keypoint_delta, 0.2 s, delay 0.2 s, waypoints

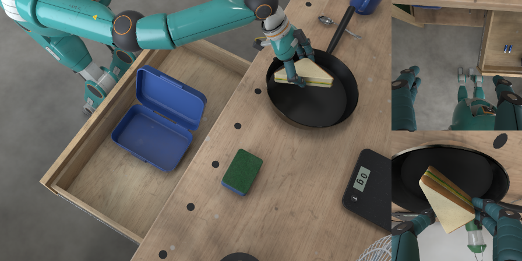R 303 743 510, 61 77 -18, 30 -1 95, 53, tips 0 -37 145, 12 34 146, -12 31 147. L 124 622 865, 0 100 0, -50 0 -87, 126, tips 0 75 145, 12 -74 147, -12 -74 147. Camera 976, 4 91 41, 100 -4 0

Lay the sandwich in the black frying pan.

R506532498505500514496500486t500507499i500493499m500495499 L500500500
